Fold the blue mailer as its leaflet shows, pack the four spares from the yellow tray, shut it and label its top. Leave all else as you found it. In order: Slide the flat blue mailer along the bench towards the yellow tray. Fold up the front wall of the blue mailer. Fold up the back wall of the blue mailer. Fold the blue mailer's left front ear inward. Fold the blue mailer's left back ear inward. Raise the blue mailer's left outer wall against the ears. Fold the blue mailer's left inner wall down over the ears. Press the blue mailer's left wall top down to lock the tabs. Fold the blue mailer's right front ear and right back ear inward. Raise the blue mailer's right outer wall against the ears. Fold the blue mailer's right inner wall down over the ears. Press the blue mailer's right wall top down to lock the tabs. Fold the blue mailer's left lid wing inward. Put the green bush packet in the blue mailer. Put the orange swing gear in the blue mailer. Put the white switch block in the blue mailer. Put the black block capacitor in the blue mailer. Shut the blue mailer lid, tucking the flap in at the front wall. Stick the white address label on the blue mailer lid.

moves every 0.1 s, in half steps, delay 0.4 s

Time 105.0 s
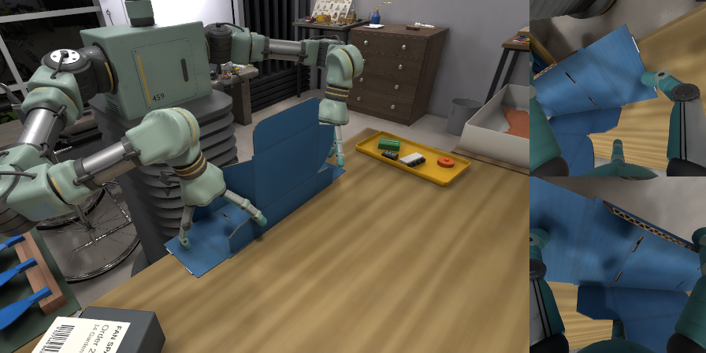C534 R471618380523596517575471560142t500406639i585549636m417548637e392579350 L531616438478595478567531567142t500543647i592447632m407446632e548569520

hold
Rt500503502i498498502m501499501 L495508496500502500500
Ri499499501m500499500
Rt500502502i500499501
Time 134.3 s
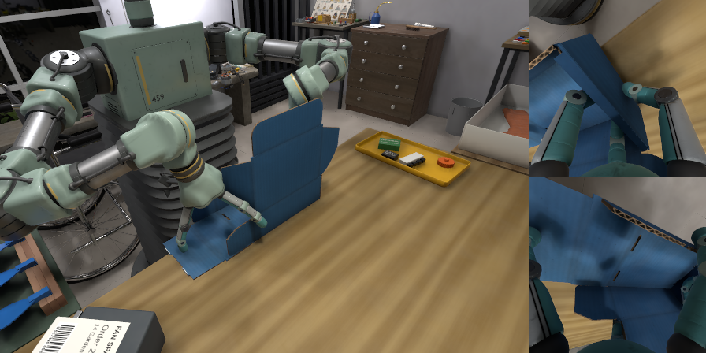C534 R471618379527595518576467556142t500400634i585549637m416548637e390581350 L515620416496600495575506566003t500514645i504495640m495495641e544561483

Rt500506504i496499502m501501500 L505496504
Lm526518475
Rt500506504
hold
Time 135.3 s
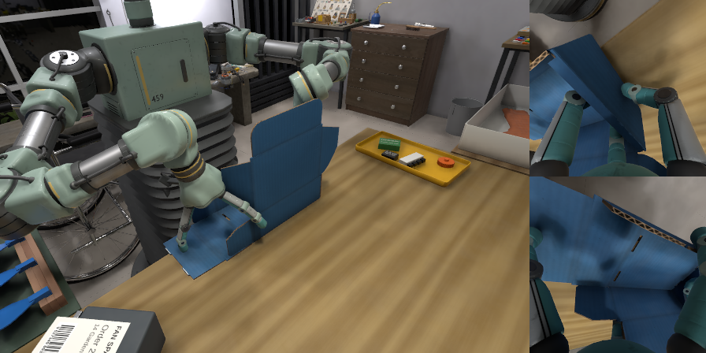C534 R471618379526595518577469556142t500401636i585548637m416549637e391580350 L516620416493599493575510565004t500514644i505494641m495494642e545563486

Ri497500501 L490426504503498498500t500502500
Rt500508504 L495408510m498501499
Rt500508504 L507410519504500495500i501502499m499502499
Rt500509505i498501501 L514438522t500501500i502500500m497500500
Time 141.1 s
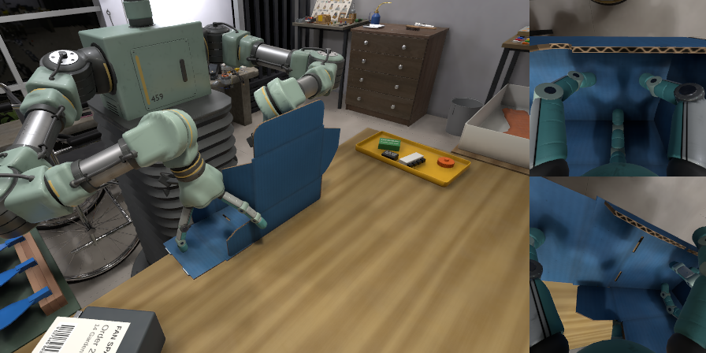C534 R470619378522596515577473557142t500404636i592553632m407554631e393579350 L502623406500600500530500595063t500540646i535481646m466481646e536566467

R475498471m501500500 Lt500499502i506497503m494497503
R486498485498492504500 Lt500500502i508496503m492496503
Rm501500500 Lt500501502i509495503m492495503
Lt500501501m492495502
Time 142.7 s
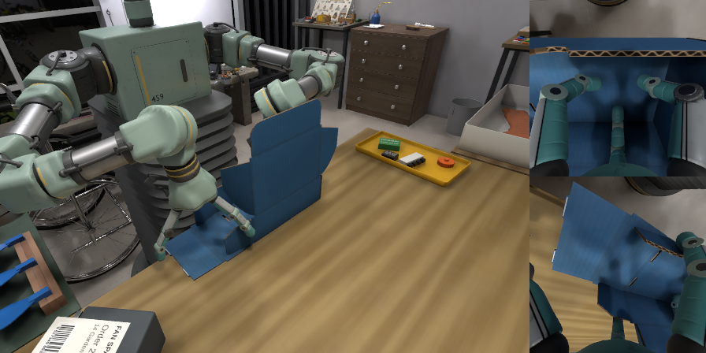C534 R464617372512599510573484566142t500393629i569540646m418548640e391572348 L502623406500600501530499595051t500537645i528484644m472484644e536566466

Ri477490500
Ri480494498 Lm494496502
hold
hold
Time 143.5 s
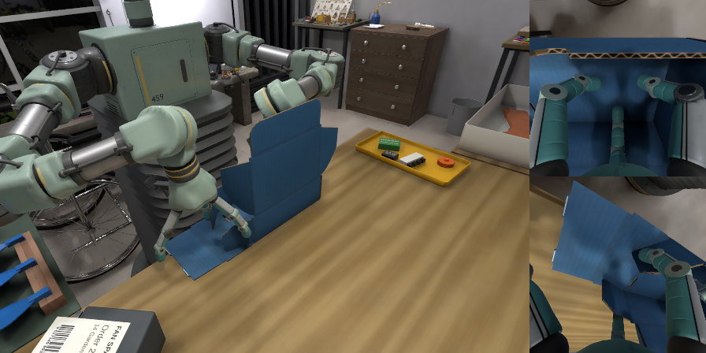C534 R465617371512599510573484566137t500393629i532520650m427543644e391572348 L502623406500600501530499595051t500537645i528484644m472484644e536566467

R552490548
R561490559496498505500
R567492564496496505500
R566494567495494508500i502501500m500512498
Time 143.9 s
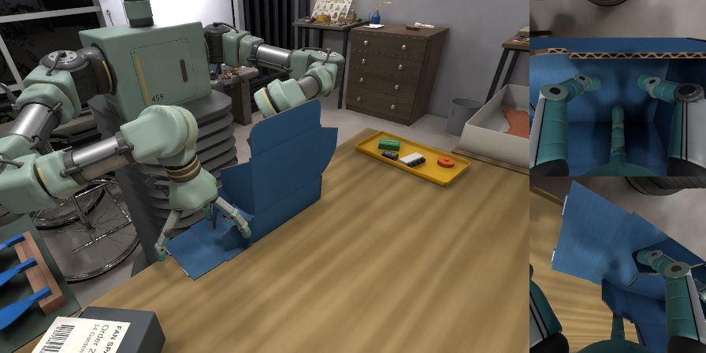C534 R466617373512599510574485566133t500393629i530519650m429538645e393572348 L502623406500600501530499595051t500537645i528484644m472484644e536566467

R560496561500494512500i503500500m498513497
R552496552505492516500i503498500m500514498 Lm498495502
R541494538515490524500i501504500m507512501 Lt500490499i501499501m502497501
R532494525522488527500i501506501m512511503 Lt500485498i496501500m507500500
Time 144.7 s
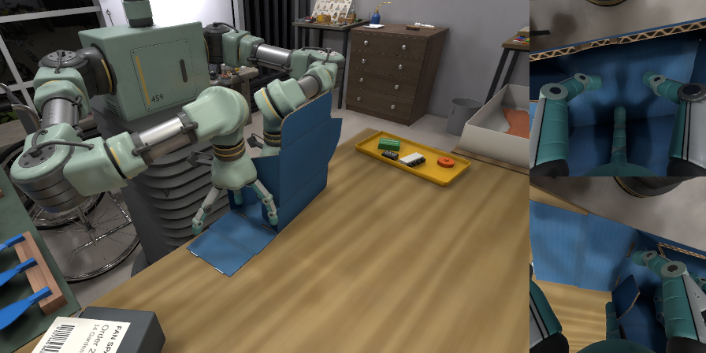C534 R482615385498599515576492564130t500393629i526518649m425529645e417568354 L502623406501600502530498595051t500541646i527487644m472488644e536565467

Ri508503501m493507497 Lt500502502i507495503m492495503
Ri508502501m492506496 Lt500503502i508494503m492495503
Rm492506497 Lt500503502i508494503m492495503
Lt500503502i508494503m492495503
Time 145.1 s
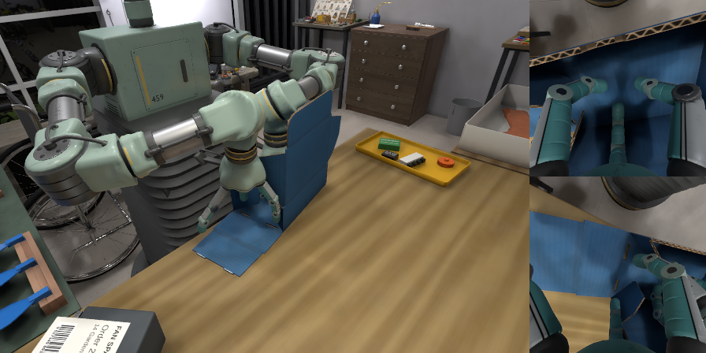C534 R483615385494598519576492565126t500393629i524518649m432533647e419568355 L502623406500600502530498595039t500533644i522489643m478488643e536566467

R499500506497496499500t500506505i513504498m510503501 Lt500504502i508494503m492495503
R486500497491496494500t500511509m515500500 Li508494502m492495502
R475500490487496487500t500511509 Lm492495502
R462498484482496483500t500515511m512499500
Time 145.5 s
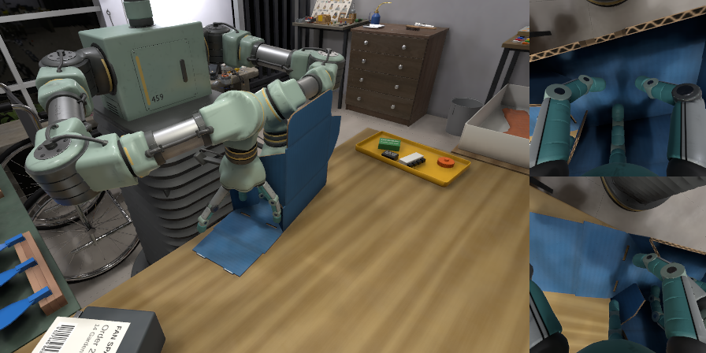C534 R482615386494598520575492565128t500393629i525517649m428533646e420568355 L502623406500600501531499595044t500534645i525487644m476486644e536566467

R458498479482498483500t500519510i509502500m512497500 Li507494502
R456500476485498484500t500525508m512495500 Lt500504501m493496502
R459500472489498486500t500524504m511494500
R459500469495500489500t500519501m510494500
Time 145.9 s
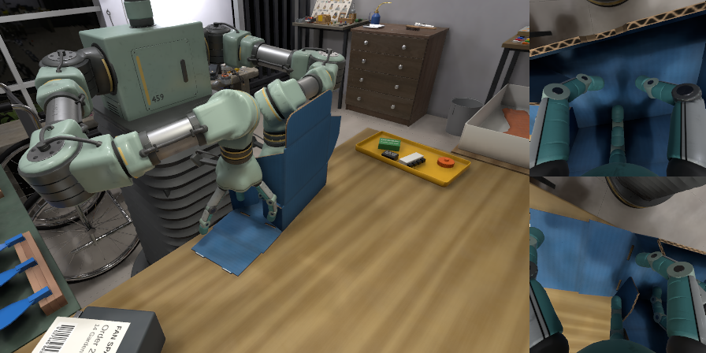C534 R480615384499599514574492566115t500405639i530520647m443532646e415568353 L502623406500600501530499595048t500535645i527486644m474485644e536566467

R459498465501500490500t500515500m510494500
R456498464506502491500t500514500m504497500
R451498472512504485500t500514500m504498500 Lt500504502
R450494489518510477500t500512500m502499500
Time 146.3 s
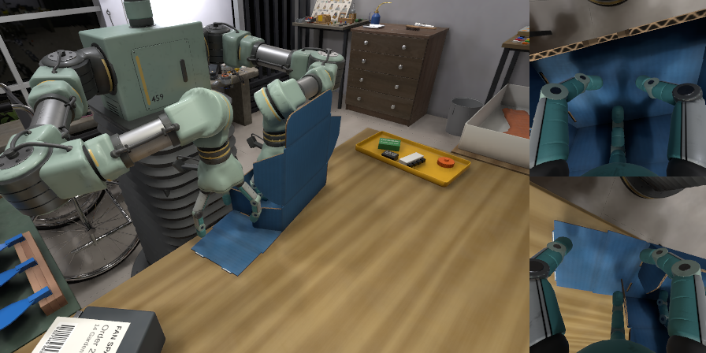C534 R473615379507600507573490567090t500434647i537521647m456526647e405569350 L502623406500600501530499595050t500535645i528485644m472484644e536566467

R450492508525514468500t500510500
R451492519529516463500t500505499i491495498m511494498
R452492525531518459500t500501500i500501500m501500500
R453492527531518459500t500502500i501501500
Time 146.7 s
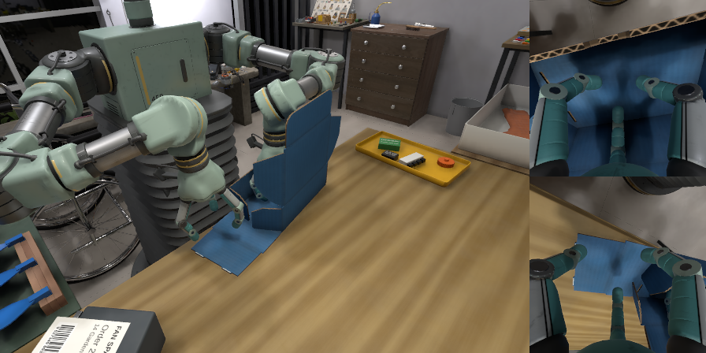C534 R466615375515598512574481565075t500451647i537521647m462522647e392572348 L502623406500600501530499595051t500535645i529485644m472484644e536566467

R454492529531520459500
R458494531531518459500
R462498533528520459500
R468500535527520457500m499500500
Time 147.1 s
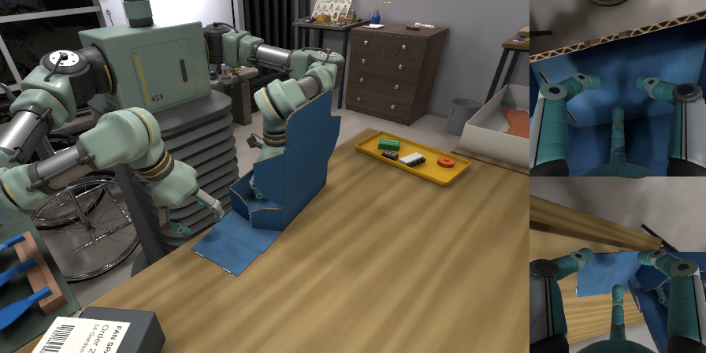C534 R459613378537589525572455553068t500455647i535520646m465520646e372582350 L502623406500600501530499595052t500536645i530485644m471484644e536566467

R471502537524520456500
R474504538524520456500
R479504534520518461500
R488502522514514474500
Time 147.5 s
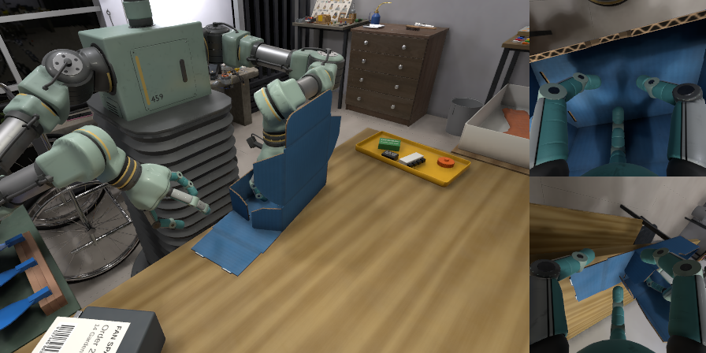C534 R453613384560574532564432536069t500457647i537521646m463522647e351589357 L502623406500600501530499595053t500536645i530484644m470484644e536566467

hold
R500498504
hold
hold
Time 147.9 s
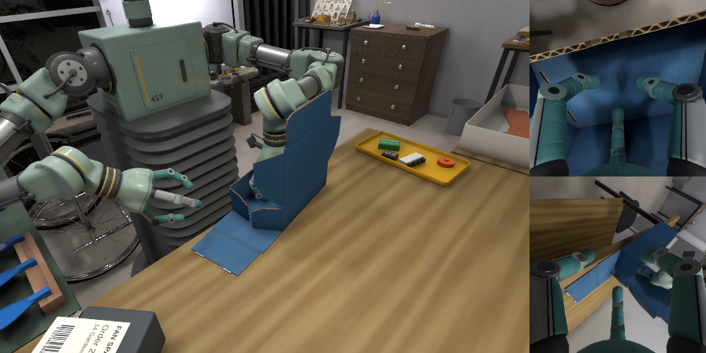C534 R450613389578554533550416521069t500457647i537521646m463521647e336592367 L502623406500600501530499595054t500536645i530484645m470483645e536566467

L498520508500508500500
L496520509500514500500
L495520510498522501500
L494520513499524503500
L494520513501526502500
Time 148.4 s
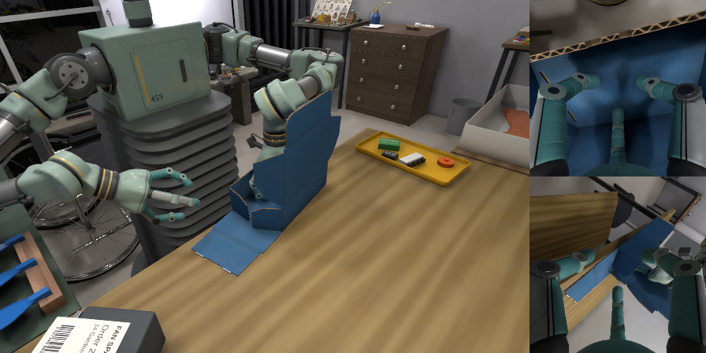C534 R450613389578553532549415520069t500457647i537521646m463521647e334593368 L502623406500600501531499595054t500536645i530484645m469483645e536566467

L494520513501524502500
L496520512501518502500
hold
hold
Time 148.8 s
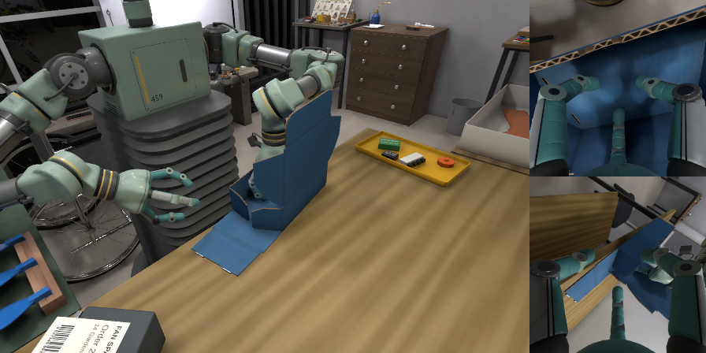C534 R450613389578553532549415520069t500457647i537521646m463521647e334593368 L501623406500600500540500592056t500535645i529482645m466483645e536565467

hold
R514494481491486513500e543506478 L498518508
R529488460483472522500 L498514508
R543482440476460534500 L498510508
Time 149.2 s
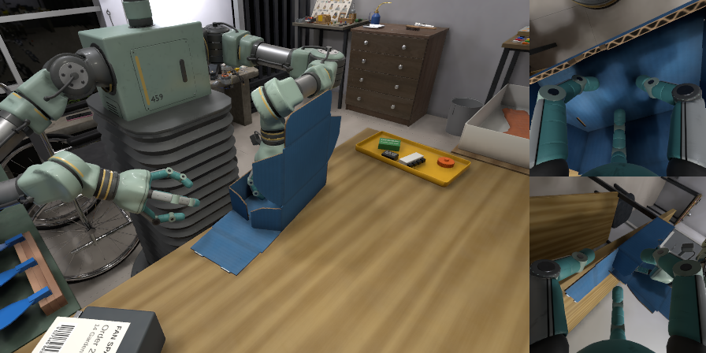C534 R450613389578553532549415520069t500457647i537521646m463521647e334592368 L501623407500600499547500588057t500535645i529481645m465483645e536565467

R548478434474454538500 L498508508
R558478430472452541500
R572480426469452541500 L498506508
R592486425470460538500
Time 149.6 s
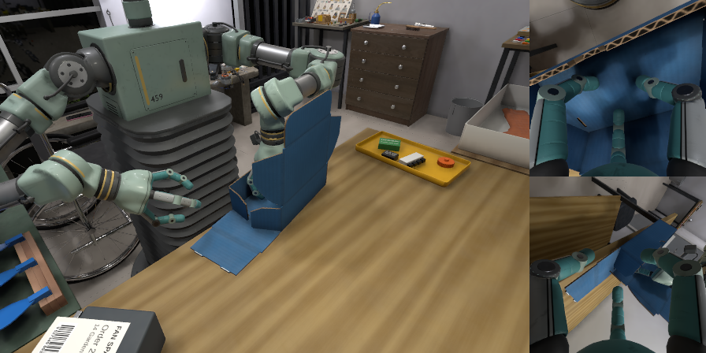C534 R453612384569562537554422531069t500457647i537521646m463521647e344592362 L501623407500600500548500588057t500535645i530481645m465482645e536565467

R609494426468468532500
R623502429469476526500
R627508431470480524500
R621514437472482523500
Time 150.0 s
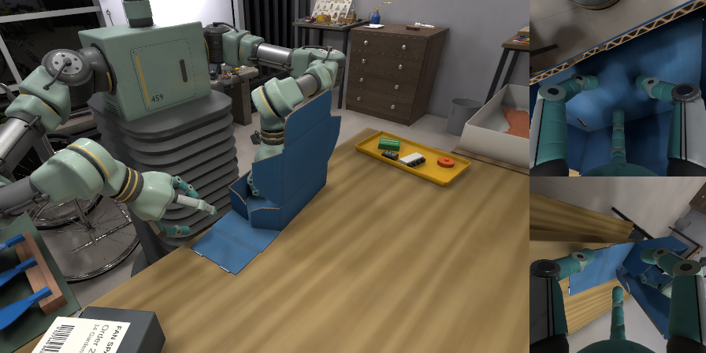C534 R461611374546579541558438554069t500457647i537521646m463521647e370584351 L501623407500600500548500588058t500536646i530481645m465482645e537564468

R610520445474484519500
R581530463480488513500
R547538484
R515538502 L497508507
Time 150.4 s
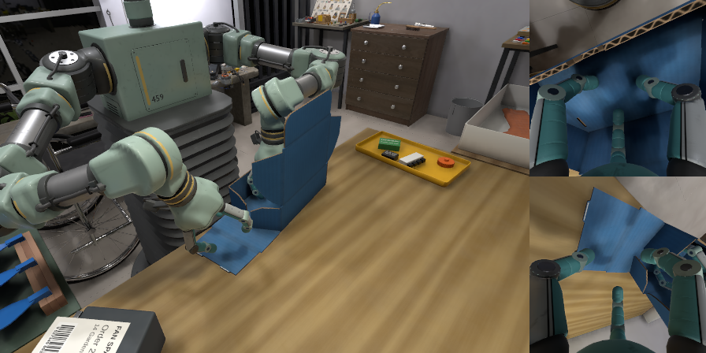C534 R479612362527590533557457570069t500457647i537521646m463521647e398573349 L501623407500600500548500588058t500536646i531481645m466481646e537564468

R492532514
R477520519498506501500
R466510521500512500500
R459504521500520500500t500499500
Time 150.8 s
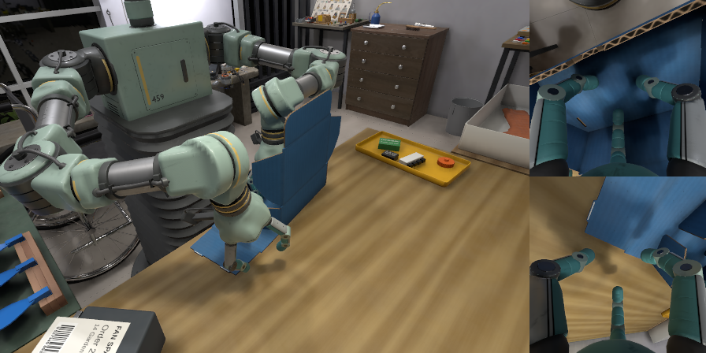C534 R492617355518595526555469578069t500457647i537521646m463521647e412570352 L501623407500600499548500588058t500536646i531481645m466481646e537564468

R455504519500524500500t500498500
R452502518500528500500
R453502520503528501500t500496501
R461502517503522501500
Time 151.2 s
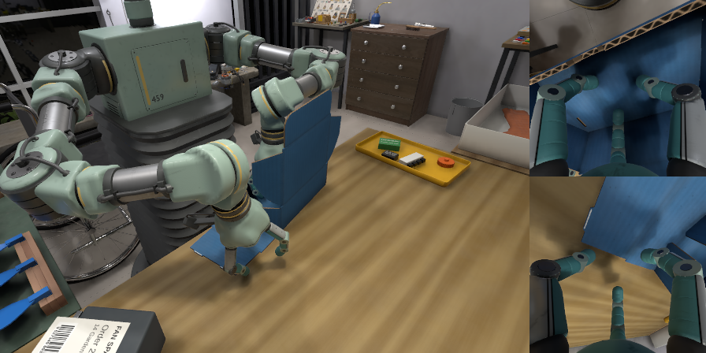C534 R489620358519595524557469576068t500459646i537521646m463521647e407573351 L501623407500600499548500588058t500536646i531481645m466481646e537564468

R474502512503514501500t500495501
hold
Rt500494501
hold
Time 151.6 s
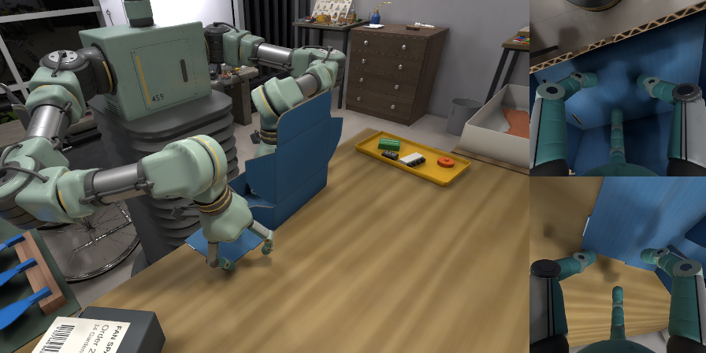C534 R481620361523595521568469567068t500460646i537521646m463521647e398576350 L500623408500600500548500588059t500537646i534482646m469480645e537564468

Rt500493501
R498498504 L502502503t500493499i490504499m507505499
R498486504t500492501 L506486506t500482496i477511494m520513494
R491476513t500492501 L515462512500502500500t500471489i464519483m533520484
R472476539500496500500 L527430523500506500500t500504501i504497502m495498502
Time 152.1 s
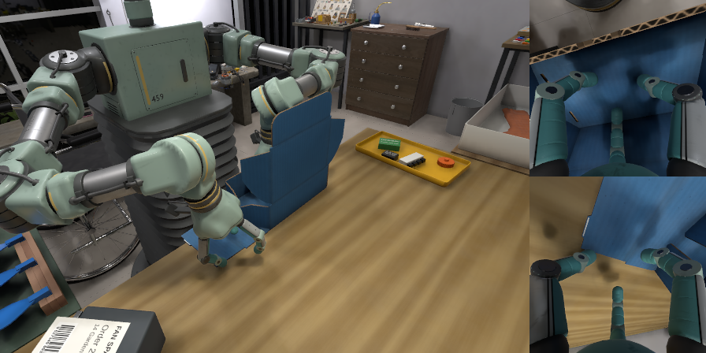C534 R480620361523595520569469565068t500459646i537521646m463521647e397576350 L500623408500600500548500588059t500537646i535482646m469480645e537564468

R453482568500494500500t500501500 L540406541499512498500m484491506
R445492577500492500500t500505499 L546402551501516497500
R460496556 L536430541t500508502m489494503
R479498530 L519462523
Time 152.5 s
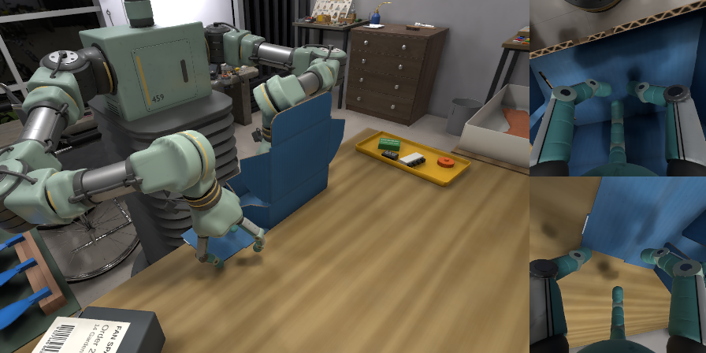C534 R478618364523595521569469565073t500452647i537521646m463521647e396575349 L503617409500600500550500587021t500522643i514492641m486491641e538561469

L506488510503502501500
hold
hold
hold
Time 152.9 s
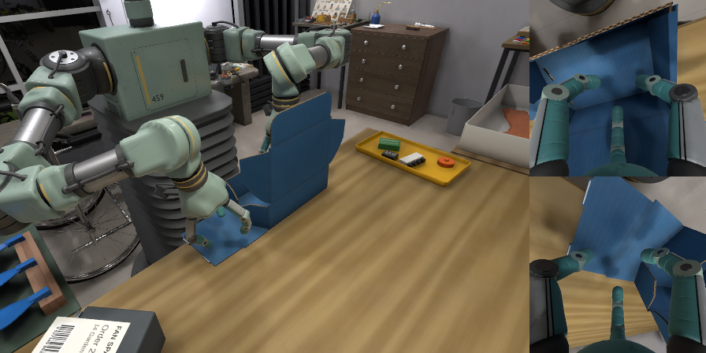C534 R472617372522595521567469567070t500456646i537521646m463521647e391577349 L508607415501600500555499584054t500536647i530483647m470482647e541552476

R491496515500498500500 L509482514499504498500
R484496524500496500500 L519468526502510496500
R484498524 L543468546512524490500
R489498516 L556488559523536483500
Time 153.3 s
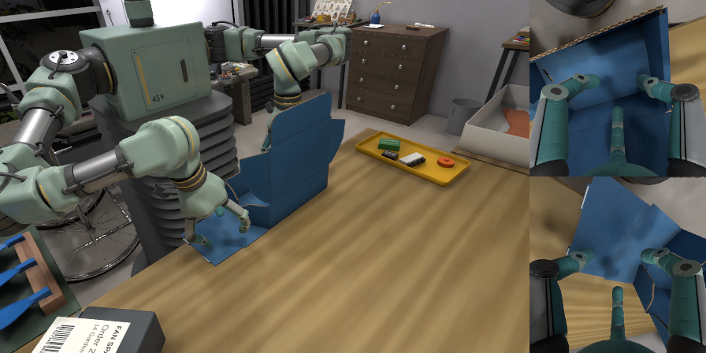C534 R472617372522595522567469567070t500456646i537521646m463521647e391577349 L509606415500600501555499583055t500536647i531483647m469482647e541552476

R495498508 L550534549521532484500
L530578528514520489500
L508598509
L497594499
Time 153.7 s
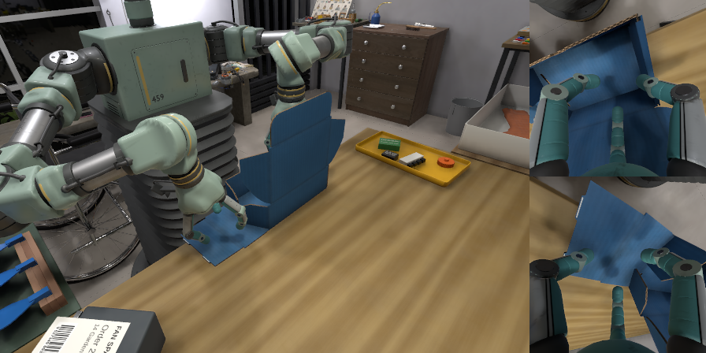C534 R470617375522595522566469568070t500456646i537521646m463521647e390577349 L514603421505600506563492577055t500536646i531483647m469482647e543546480

L493572497
L493554497
L496542500
L498534501
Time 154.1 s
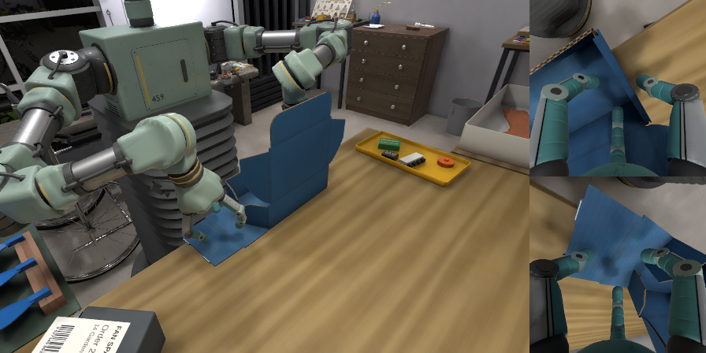C534 R470617375522595522566469568070t500456646i537521646m463521647e390577349 L518617424511599512569484571055t500536646i531483647m469482647e543551480

L499528503
Li500496501
Lm500495502
Li501494502
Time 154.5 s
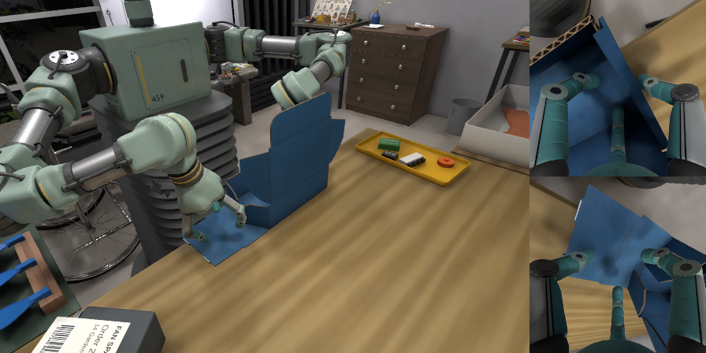C534 R469617376522595522566469568070t500456646i537521646m463521647e390577349 L517622423511599510569485571054t500536646i531485645m469485645e543556479

Li500493503m499493502
Lm499493503
R509496514495500503500 Li500492504m498492503
R523492533488500510500 Li500491504
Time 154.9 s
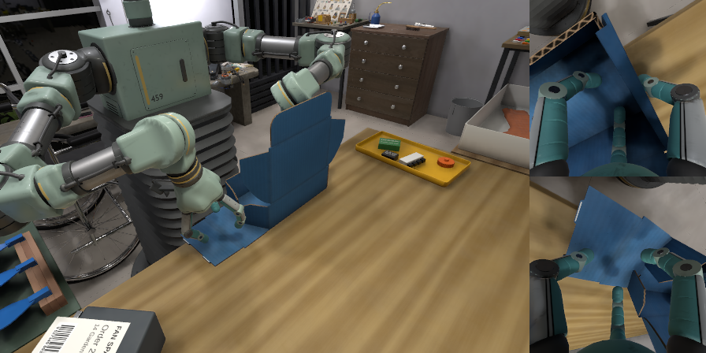C534 R469617376522595522566469568070t500456646i537521646m463521647e390577349 L517622423510599510569486571054t500536647i532486645m470486645e543557479

R539490551482500516500 Lm498491503
R549488559480500520500 Li500490504m498490503
R550490561481502519500 Li500489504m498490503
R551492558485502514500 Li500488504m497489503
R549494554491500508500 Lm497489503
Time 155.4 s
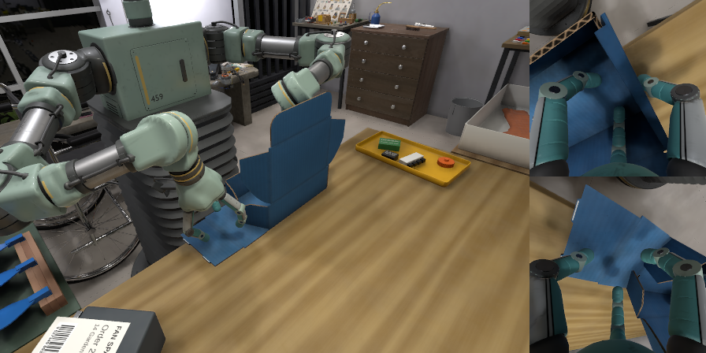C534 R471617378519596519567473569070t500456646i537521646m463521647e397575349 L517622423510599510569486571054t500536647i531486645m470485645e543557479

R551496555494500506500 Li500488503
R552496552497498507500i501503500m500504500 Li500487503m497488503
R550496546500498512500m499506500 Li500486503
R544496532507496519500m499506500 Lm497487503
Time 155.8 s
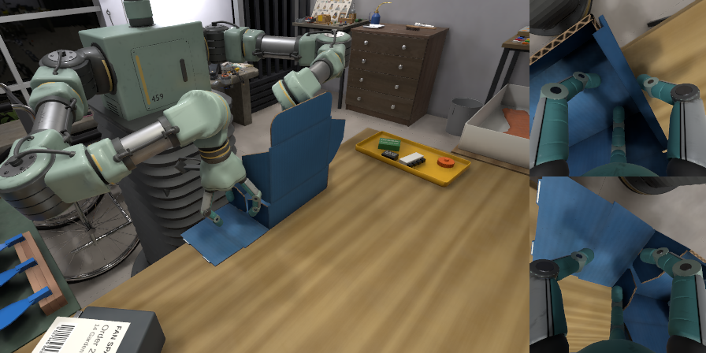C534 R478616387510599509570486570069t500456646i537520646m463519647e412571353 L517622423510599510569486571054t500536647i531485646m469484646e543556479

R533496515520496528500i502502500 Li501486503
R521494503522498527500m497503500 Lm496488502
R511496498i502501500 Li501486502
R505496497508500509500 Lm496488502
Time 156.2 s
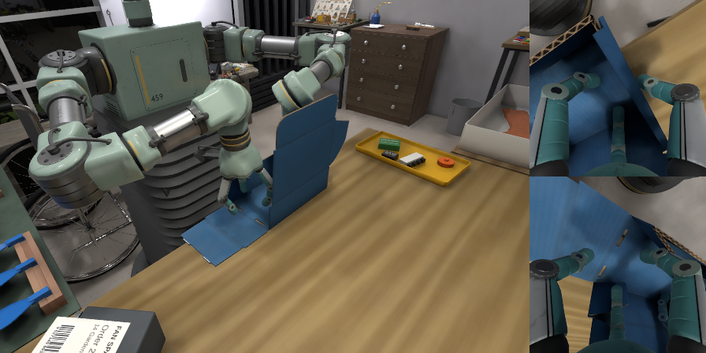C534 R486615395505600508570490571068t500456646i536521646m464521647e424569358 L517622423510599510569486571055t500536647i531484646m469483646e543556479

Ri502500501m498500500
R499500498m498499500 Lm495488502
R499500498 L497528502
Rm498498500
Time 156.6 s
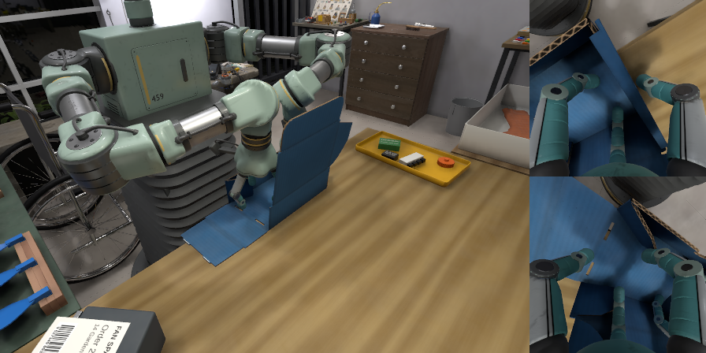C534 R489615396493598518570492571071t500457646i537523646m463524646e429567360 L518622423510599510569486571055t500536647i531483647m470482647e543556480

Ri500499500
R497500495499500498500
R485500488495500492500i500499500m499499500
R472500478489502486500i500499500m499498500 Lm495489502
